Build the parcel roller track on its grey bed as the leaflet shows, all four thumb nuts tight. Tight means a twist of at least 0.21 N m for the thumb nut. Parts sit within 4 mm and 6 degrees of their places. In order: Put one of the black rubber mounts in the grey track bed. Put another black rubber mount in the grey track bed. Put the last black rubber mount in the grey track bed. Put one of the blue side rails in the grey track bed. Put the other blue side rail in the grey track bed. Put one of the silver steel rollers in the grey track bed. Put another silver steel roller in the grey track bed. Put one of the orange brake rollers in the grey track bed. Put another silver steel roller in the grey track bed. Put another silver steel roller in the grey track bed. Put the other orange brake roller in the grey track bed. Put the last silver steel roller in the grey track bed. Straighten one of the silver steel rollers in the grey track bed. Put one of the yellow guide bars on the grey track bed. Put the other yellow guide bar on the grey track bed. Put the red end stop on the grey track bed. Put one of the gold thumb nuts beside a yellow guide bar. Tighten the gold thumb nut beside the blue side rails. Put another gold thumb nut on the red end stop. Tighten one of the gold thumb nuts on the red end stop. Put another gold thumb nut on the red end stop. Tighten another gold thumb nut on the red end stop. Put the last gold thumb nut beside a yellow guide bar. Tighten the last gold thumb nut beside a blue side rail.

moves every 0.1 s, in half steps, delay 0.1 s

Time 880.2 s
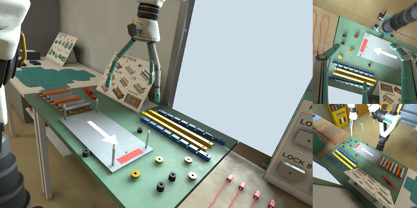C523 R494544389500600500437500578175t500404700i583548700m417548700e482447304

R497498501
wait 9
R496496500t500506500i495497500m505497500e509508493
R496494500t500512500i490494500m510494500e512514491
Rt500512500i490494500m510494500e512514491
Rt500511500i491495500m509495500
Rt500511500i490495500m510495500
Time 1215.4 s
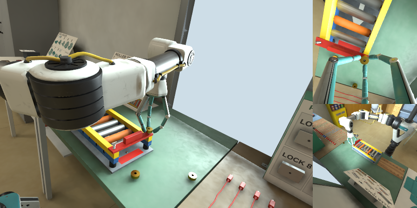C523 R508588400500600500574500568027t500479699i517510700m483510699e470527320

R497502501500506500500t500499500i496497500m503498500
R497500501500548500500i500499500m504498500
R497500501500594500500t500506498i492496497m506496498
R496500500500628500500t500513497i485492494m513492495
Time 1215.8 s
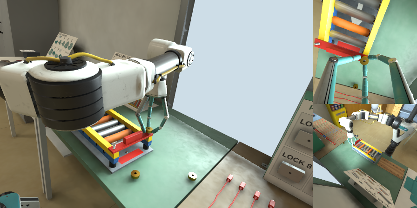C523 R508588400500600500588500548025t500479699i516508700m485510699e470528320

R496498500500638500500i485492494m513490494
R496496500500642500500t500511497e500498500
R497496501500642500500t500512496i484490494m514487494
R497496501500642500500t500514496i482489493m516486493
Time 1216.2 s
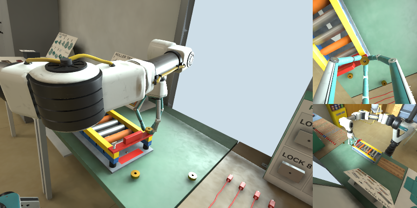C523 R508588400500600500594500465023t500481699i514509699m486511699e470527320

R495496501501642498500t500512496i484490494m514487494
R495496501501642498500t500514496i483489493m516486493
R495496501501642498500t500515495i481488492m518485492e499498497
R496496502500642500500m518484492
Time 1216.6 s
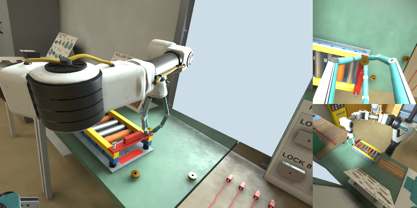C523 R508589400500600500533500405022t500482699i514509699m486511699e470528320

R496496502500642500500
R496496502500642500500
R496496502501642498500
R498496503501642498500e500498500
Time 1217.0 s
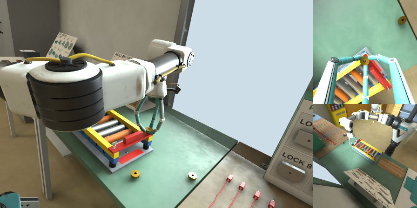C523 R508589400500600499448500414022t500482699i514509699m486511699e470528320

R498496503501642498500
R498496503501642498500
R498496503501642498500
R498496503501642498500
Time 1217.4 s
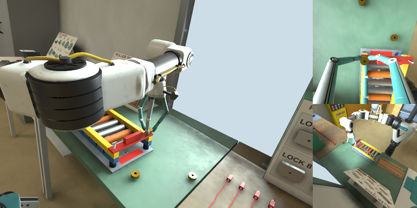C523 R508589400500600500401500485022t500482699i514509699m487511699e470527320

R500496504503642499500i480488492m516483492e500498500
R501496503503642499500
R501496503500642500500
R499496502500642500500
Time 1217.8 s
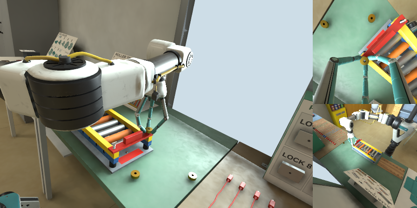C523 R508589400500600500425500566022t500481699i514509699m487511699e470527320

R499496502500642500500
R500496500501642498500
R500496500501634498500e499498497
R500496500501594498500
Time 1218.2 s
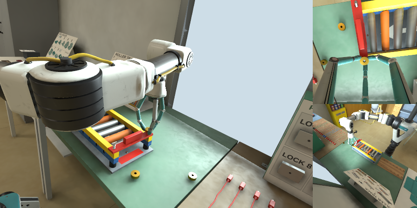C523 R508589400500600500501500600022t500481699i514508699m486510699e470527320

hold
R498496499500514500500
hold
hold
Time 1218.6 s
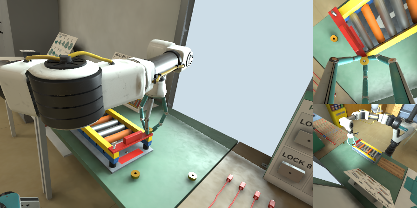C523 R508589400500600500522500598022t500481699i514508699m486510699e470527320

Rt500512496i485492494m512488494
R498494499t500504499i495497499m504496499
R498490499t500499500i501500500m499500500
R498488499500492500500t500499500i501501500m499500500
R498488499500452500500t500498500i501501500m498500500
R497492501500406500500t500498500i501500500m498501500
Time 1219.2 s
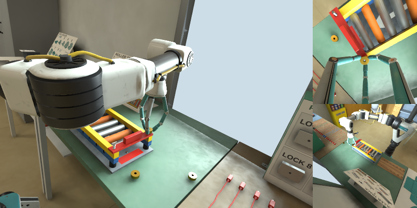C523 R508588400500600500519500598027t500479699i517510700m485511699e470527320

R496496500500372500500t500498500i501500499
R496498500500360500500t500500499
R496498500500358500500t500501500e500498500
R497498501498358499500
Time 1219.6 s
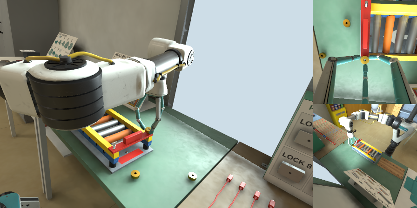C523 R508587400500600500446500584030t500478698i518511699m483512699e470527320

R497496501498358499500
R497496501500358500500
R497498501500358500500
R497498501500358500500
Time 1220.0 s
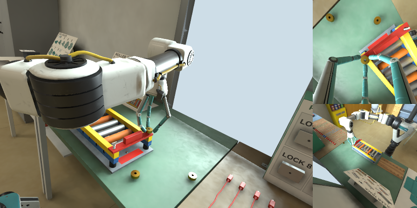C523 R508587400500600500401500512030t500478699i518511699m483512699e470527320

R497498501501358498500e499498497
R496498500500358500500i499499500
R496496500500358500500
R497496501500358500500
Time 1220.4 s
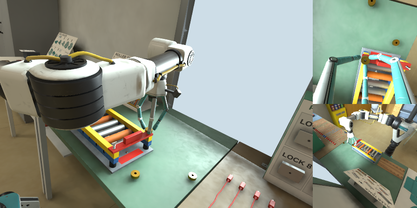C523 R508588400500600500427500431030t500478699i518511699m483512699e470527320

R497496501501360498500
R497498501501360498500
R497498498500358500500e500500500
R497498501498358499500
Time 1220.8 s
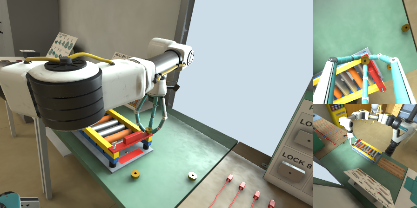C523 R508587400500600500505500400030t500478699i518511699m482512699e470528320

R497496501498358499500t500499500i502501500m499500500
R497496501500358500500m499500500
R497498501500358500500
R497498501500358500500m498500500e499502497
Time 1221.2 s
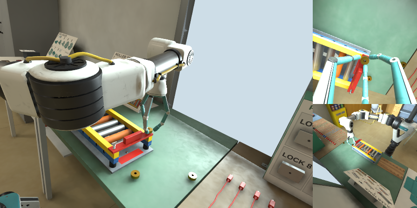C523 R508587400500600500580500440032t500477699i519511699m481512699e470528320

R496496500500358500500t500499500i501500500
R496496500500358500500
R497496501498358499500
R497498501498366499500t500502500i498499500m502498500
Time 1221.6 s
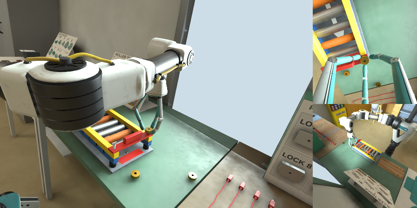C523 R508587400500600500597500524034t500476699i520511699m480512699e470528320

R497500501500406500500t500504500i496498500m504497500e500498500
R497504501
R498504499500486500500t500504500i496498500m504498500
R497502501500506500500t500499500i496498500m504498500
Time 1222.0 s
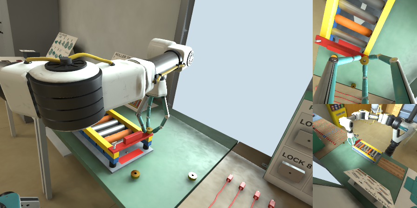C523 R508588400500600500572500569027t500479699i517510699m483510699e470527320

R497502501500548500500t500501500i499499500m502499500
R497500501500596500500t500507498i492495497m509495497
R496500500500628500500t500514496i485492494m515490494
R496498500500638500500t500512496i487493495m513489494
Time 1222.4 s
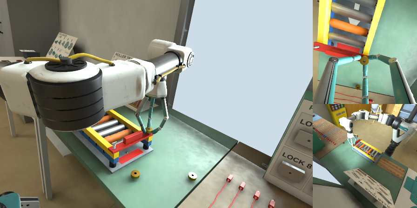C523 R508589400500600500592500539024t500480699i515508699m485510699e470528320

R496496500500640500500
R497496501500642500500t500511497i486491495m514487494e500496500
R496496502501642498500t500513496i484490494m516485493
R496496502501642498500t500515496i482489493m518484492
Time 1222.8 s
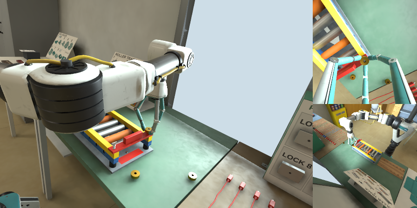C523 R508589400500600500589500455023t500481699i514509699m486510699e470527320

R495496501501642498500t500515495
R496496502500642500500m518483491
R496496502500642500500
R496496502500642500500e501498503
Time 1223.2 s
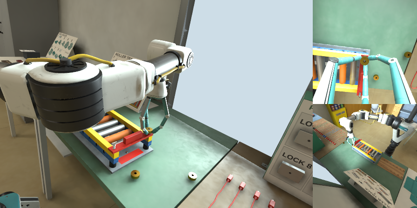C523 R508589400500600500523500403022t500482698i514509699m486510699e470528320

R496496502501642498500
R498496503501642498500m517482492
R498496503501642498500
R498496503501642498500
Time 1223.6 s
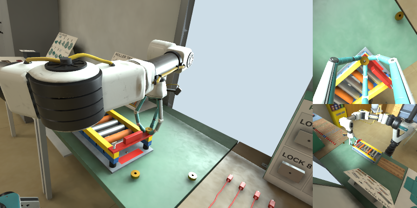C523 R508589400500600500440500420022t500482698i514509699m486510699e470528320

R498496503501642498500e500498500
R498496503501642498500
R500496504501642498500
R501496503503642499500i482488493m516481492
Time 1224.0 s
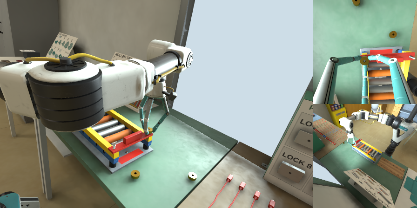C523 R508589400500600500400500495022t500482698i514509699m486510699e470527320

R501496503503642499500
R499496502501642498500e500498500
R501496503500642500500
R502496501500642500500
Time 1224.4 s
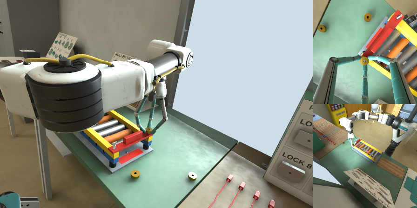C523 R507589400500600500432500573022t500481698i514508699m486509699e470527320

R500496500500642500500
R500496500501634498500
R498496499501594498500e499498497
Ri484490493m515482491
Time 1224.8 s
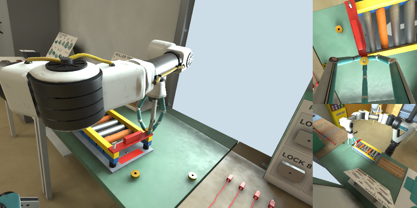C523 R508589401500600500509500600022t500480698i514508699m485508699e470528320

R499496497500514500500
hold
hold
R498496499500500500500t500512497i488492495m512487494
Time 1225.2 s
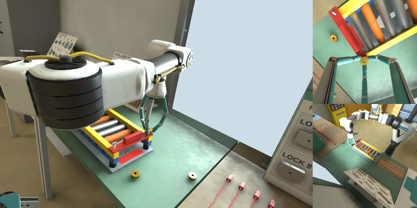C523 R508589401500600500521500598023t500480699i514508699m485508699e470527320

R498494499t500504499i496497499m504495499
R498490499t500499500i501500500m499500500
R498486499500492500500t500499500i501501500m499500500
R498486499500450500500t500498500i501501500m498500500
R496490500500404500500t500498500m498501500
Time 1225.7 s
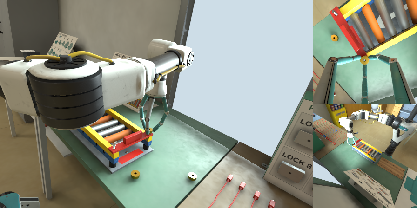C523 R508588400500600500513500599027t500478699i517510699m483509699e470527320

R496496500498372499500i500500499
R496498500498362499500t500501500i500499499
R497498501498360499500i500499499e501498503
R497498501500358500500
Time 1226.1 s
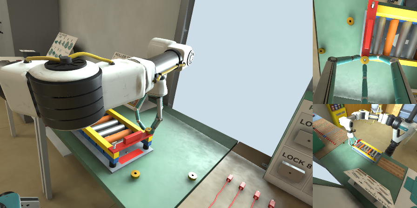C523 R508588400500600500437500578029t500478699i517511699m482510699e470527320

R497496501500358500500i500498500
R498498499500358500500
R498498499500358500500
R497498501500358500500
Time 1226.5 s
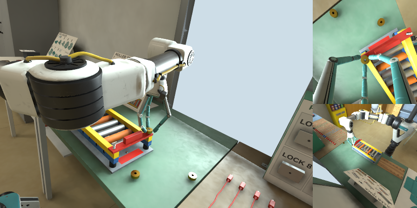C523 R508588400500600500400500501030t500478699i518511699m482510699e470527320

R497496501500358500500i498498499e500498500
R497496501501358498500
R497496501501358498500
R496498500501360498500
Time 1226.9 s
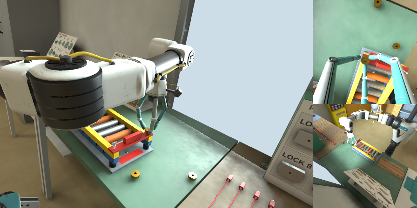C523 R508587400500600500435500424029t500478699i518510699m481510699e470527320

R496498500498360499500i498499500
R496496500498358499500e500498500
R497496501498358499500
R496496502500358500500
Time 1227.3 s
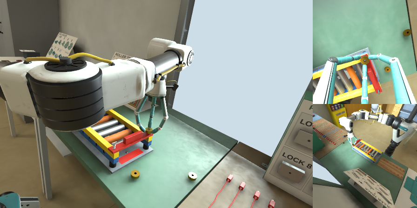C523 R508587400500600500517500401029t500478699i517510699m481510699e470527320

R497498501500358500500i499500500
R497498501500358500500
R497496501500358500500i500499500
R496496500500358500500e500498500
